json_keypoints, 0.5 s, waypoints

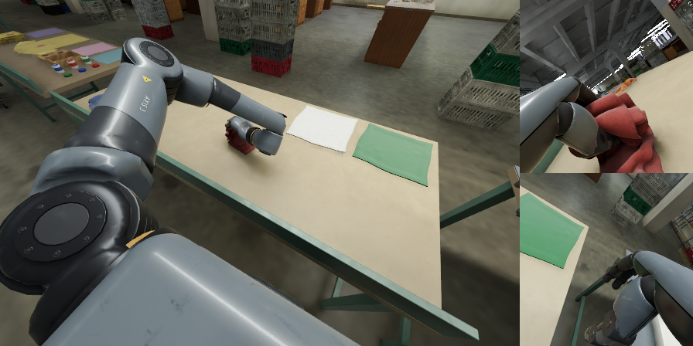R 529 -365 1000, 0 0 -100, 94 -33 0, 70, tips 17 4 123, 27 90 125, 6 90 124, -16 90 121. L 588 398 846, 21 62 -75, -23 -72 -66, 9, tips 17 -32 124, 24 -58 125, 6 -59 125, -13 -52 121. Base. Head 28 52. Camera 117 35 1308, 54 29 -79, 47 -88 0
{"right": {"points": [529.6, -364.4, 1120.0, 486.8, -349.6, 1000.1, 571.6, -379.5, 999.9], "thumb": [16.9, 3.6, 123.2], "index": [27.5, 89.7, 124.6], "middle": [5.6, 90.1, 124.2], "ring": [-16.5, 90.3, 121.2]}, "left": {"points": [561.8, 323.6, 936.5, 584.1, 387.9, 836.6, 590.9, 408.9, 856.0], "thumb": [16.9, -32.3, 123.8], "index": [24.5, -57.7, 124.7], "middle": [5.6, -58.7, 125.0], "ring": [-13.0, -52.2, 121.2]}, "base": [0.0, 0.0, 0.000], "head": [0.488, 0.907]}

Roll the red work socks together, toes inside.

{"right": {"points": [529.5, -365.5, 1120.0, 486.3, -350.3, 1000.3, 571.3, -379.9, 999.7], "thumb": [17.0, 3.5, 123.2], "index": [27.2, 90.3, 124.5], "middle": [5.6, 90.3, 124.2], "ring": [-16.2, 90.5, 121.2]}, "left": {"points": [561.5, 318.9, 940.7, 576.4, 362.2, 823.8, 593.7, 417.3, 869.6], "thumb": [16.9, -7.9, 123.9], "index": [26.6, -82.1, 125.6], "middle": [5.6, -82.6, 125.2], "ring": [-15.7, -82.5, 121.5]}, "base": [0.2, 0.0, 0.000], "head": [0.486, 0.908]}
